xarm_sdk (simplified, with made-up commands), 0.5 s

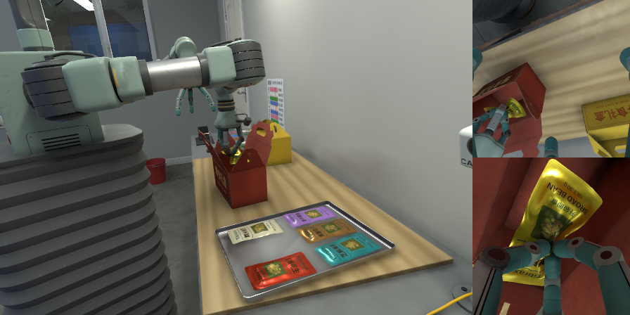R 501 -65 166, -1 0 -100, -96 27 0, 5, tips 0 -10 145, 9 6 144, -9 7 145. L 488 163 303, -3 -8 -100, 27 96 -9, 142, tips 0 82 147, 71 -41 147, -71 -41 147. Base. Camera 38 -814 426, 52 80 -31, 82 -56 -9
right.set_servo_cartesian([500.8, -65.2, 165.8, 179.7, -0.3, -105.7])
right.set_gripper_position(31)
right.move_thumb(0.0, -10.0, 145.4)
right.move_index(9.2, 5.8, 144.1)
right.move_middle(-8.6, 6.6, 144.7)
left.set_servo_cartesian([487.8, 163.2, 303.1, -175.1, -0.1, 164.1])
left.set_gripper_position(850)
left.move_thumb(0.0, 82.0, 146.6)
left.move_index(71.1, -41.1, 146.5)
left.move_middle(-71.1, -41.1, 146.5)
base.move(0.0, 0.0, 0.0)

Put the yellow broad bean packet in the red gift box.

right.set_servo_cartesian([500.6, -64.1, 53.8, 179.9, 0.0, -105.4])
right.set_gripper_position(0)
right.move_thumb(0.0, -6.9, 143.9)
right.move_index(7.4, 4.6, 143.0)
right.move_middle(-6.5, 3.7, 143.3)
left.set_servo_cartesian([487.7, 163.3, 303.1, -175.1, -0.2, 164.1])
base.move(-0.1, 0.0, 0.0)
